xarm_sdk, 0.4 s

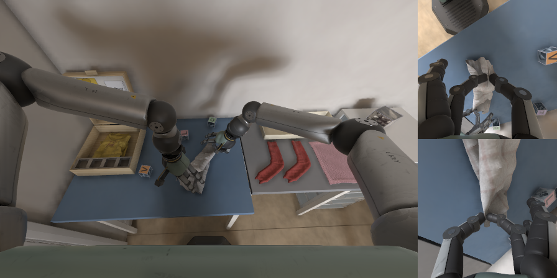R 581 -42 886, 18 32 -93, 46 81 37, 0, tips 0 -12 143, 23 78 145, 0 5 143, -23 78 145. L 391 114 976, 0 0 -100, 49 87 0, 0, tips 0 12 144, 23 -78 145, 0 -6 145, -23 -89 140. Base. Head 0 52. Camera 131 0 1546, 61 0 -79, 0 -100 0
right.set_servo_cartesian([581.1, -41.8, 885.8, 158.2, -0.1, 150.4])
right.set_gripper_position(0)
right.move_thumb(0.0, -11.5, 143.2)
right.move_index(23.0, 77.5, 145.2)
right.move_middle(0.0, 5.3, 143.5)
right.move_ring(-23.0, 78.0, 145.2)
left.set_servo_cartesian([390.5, 114.1, 976.4, 179.9, -0.3, 150.4])
left.set_gripper_position(0)
left.move_thumb(0.0, 11.8, 143.7)
left.move_index(23.0, -77.6, 145.3)
left.move_middle(0.0, -5.8, 144.7)
left.move_ring(-23.0, -88.8, 140.2)
base.move(0.0, 0.0, 0.0)
head.move(0.0, 52.1)

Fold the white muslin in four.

right.set_servo_cartesian([567.1, -59.8, 871.7, 160.7, 0.2, 150.4])
right.move_thumb(0.0, -3.5, 139.8)
right.move_index(23.0, 77.1, 145.3)
right.move_middle(0.0, -4.7, 139.0)
right.move_ring(-23.0, 78.0, 145.3)
left.set_servo_cartesian([386.9, 108.2, 973.4, 179.9, -0.3, 150.4])
left.move_thumb(0.0, 3.2, 140.2)
left.move_index(23.0, -77.5, 145.3)
left.move_middle(0.0, 6.5, 138.3)
left.move_ring(-23.0, -89.0, 140.4)
head.move(0.0, 52.2)
